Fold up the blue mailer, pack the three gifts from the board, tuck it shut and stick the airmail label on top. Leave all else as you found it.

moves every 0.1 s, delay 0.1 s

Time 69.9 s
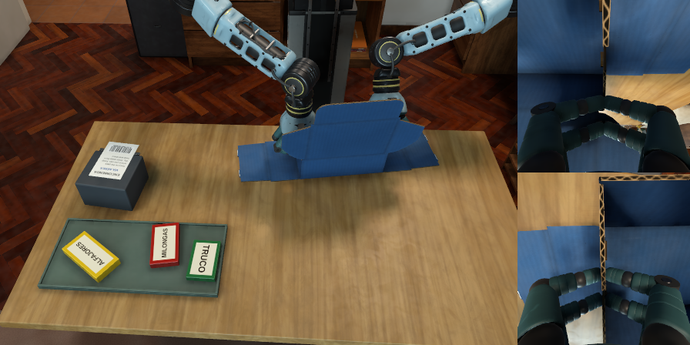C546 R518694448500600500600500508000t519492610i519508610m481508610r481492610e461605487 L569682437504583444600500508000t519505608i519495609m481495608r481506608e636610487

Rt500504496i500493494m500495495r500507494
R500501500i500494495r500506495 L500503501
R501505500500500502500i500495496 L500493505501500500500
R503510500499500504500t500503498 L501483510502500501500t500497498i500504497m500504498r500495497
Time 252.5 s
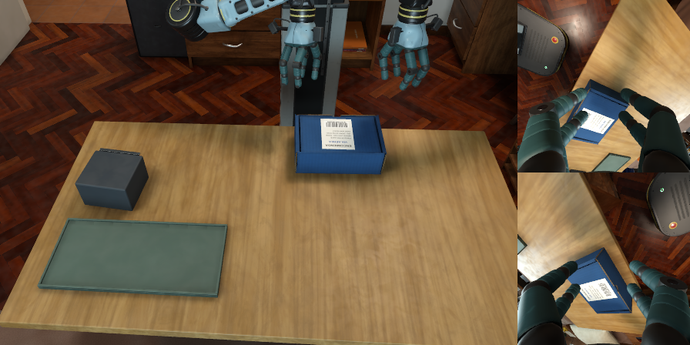C546 R521662483498594465554530578069t518457631i519543631m481543631r481457631e452637515 L578653467499598482546485412045t519530632i519469631m481469631r481530631e647585509

hold
hold
hold
hold
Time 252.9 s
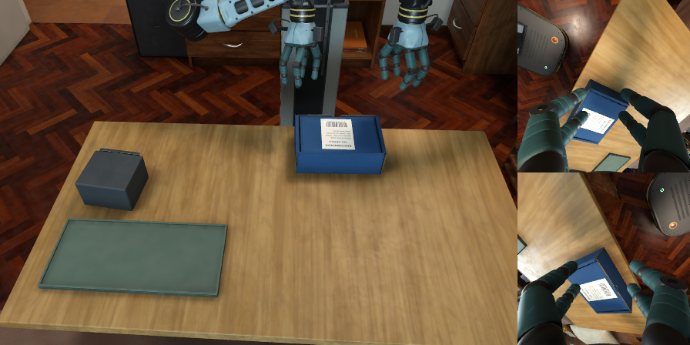C546 R521662483498594465554530578069t518457631i519543631m481543631r481457631e452637515 L578653467499598482546485412045t519530632i519469631m481469631r481530631e647585509

done
